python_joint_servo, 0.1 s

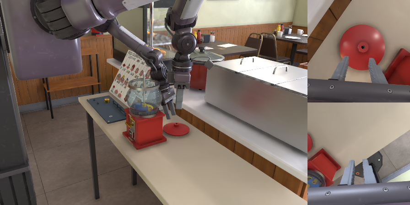R joints 114 39 -125 114 -66 11 13, 428 -178 265, -4 -1 -100, -52 -85 3, 16. L joints 76 23 -117 64 -36 7 -103, 587 97 71, 17 -30 -94, -87 -50 1, 42. Torso joints 876. Base. Camera -65 -845 618, 47 79 -39, 86 -50 1
right.servo_j([1.993, 0.675, -2.189, 1.981, -1.150, 0.197, 0.220])
right.gripper.move(0.016)
left.servo_j([1.334, 0.397, -2.046, 1.117, -0.624, 0.125, -1.805])
left.gripper.move(0.042)
torso.move(0.876)
base.move(0.000, 0.000, 0.000)

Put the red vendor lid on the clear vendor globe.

right.servo_j([1.994, 0.672, -2.188, 1.984, -1.153, 0.192, 0.225])
left.servo_j([1.310, 0.300, -2.037, 1.023, -0.631, 0.132, -1.787])
